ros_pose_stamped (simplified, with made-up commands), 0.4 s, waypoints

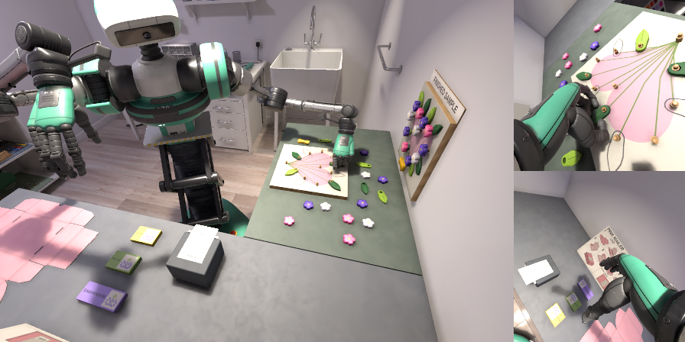R 487 -96 390, 0 0 -100, 100 0 0, 96, tips 15 -12 123, 21 106 124, 4 106 125, -13 107 122, -28 104 102. L 260 626 17, -7 3 -100, -86 50 8, 16, tips 17 -25 107, 18 -67 108, 6 -45 63, -10 -43 56, -22 -42 51. Base. Camera 961 198 667, -75 10 -65, 19 98 -7
right_pose: {position: {x: 0.4872, y: -0.0964, z: 0.3901}, orientation: {x: -0.707, y: -0.707, z: 0.001, w: 0.000}}
right_gripper: {position: 0.0960}
right_thumb: {thumb_x: 0.0149, thumb_y: -0.0120, thumb_z: 0.1231}
right_index: {index_x: 0.0211, index_y: 0.1056, index_z: 0.1242}
right_middle: {middle_x: 0.0039, middle_y: 0.1063, middle_z: 0.1253}
right_ring: {ring_x: -0.0125, ring_y: 0.1067, ring_z: 0.1216}
right_little: {little_x: -0.0281, little_y: 0.1044, little_z: 0.1022}
left_pose: {position: {x: 0.2600, y: 0.6264, z: 0.0173}, orientation: {x: 0.498, y: -0.866, z: -0.031, w: 0.024}}
left_gripper: {position: 0.0157}
left_thumb: {thumb_x: 0.0168, thumb_y: -0.0252, thumb_z: 0.1070}
left_index: {index_x: 0.0176, index_y: -0.0671, index_z: 0.1081}
left_middle: {middle_x: 0.0064, middle_y: -0.0448, middle_z: 0.0630}
left_ring: {ring_x: -0.0100, ring_y: -0.0431, ring_z: 0.0559}
left_little: {little_x: -0.0221, little_y: -0.0420, little_z: 0.0509}
base: {forward: 0.0000, left: 0.0000, turn_left: 0.000}

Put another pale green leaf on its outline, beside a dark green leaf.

right_pose: {position: {x: 0.4874, y: -0.0960, z: 0.3907}, orientation: {x: -0.707, y: -0.707, z: 0.000, w: 0.000}}
left_pose: {position: {x: 0.2472, y: 0.6290, z: 0.0441}, orientation: {x: 0.498, y: -0.866, z: -0.031, w: 0.024}}
left_gripper: {position: 0.0180}
left_thumb: {thumb_x: 0.0168, thumb_y: -0.0235, thumb_z: 0.1070}
left_index: {index_x: 0.0166, index_y: -0.0701, index_z: 0.1081}
left_middle: {middle_x: 0.0064, middle_y: -0.0435, middle_z: 0.0731}
left_ring: {ring_x: -0.0099, ring_y: -0.0415, ring_z: 0.0628}
left_little: {little_x: -0.0222, little_y: -0.0405, little_z: 0.0559}
base: {forward: 0.0000, left: -0.0001, turn_left: -0.001}
